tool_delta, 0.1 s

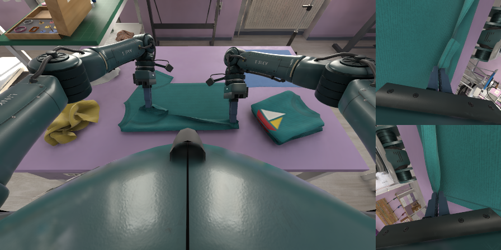R 162 457 320, 0 67 -74, 0 74 67, 4. L -150 455 387, 1 76 -64, -1 -64 -76, 4. Base. Head 0 57. Camera 1308, 0 84 54, 100 0 0

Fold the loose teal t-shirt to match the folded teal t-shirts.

R499497500500500500540 L500503500500499499540 B500500500
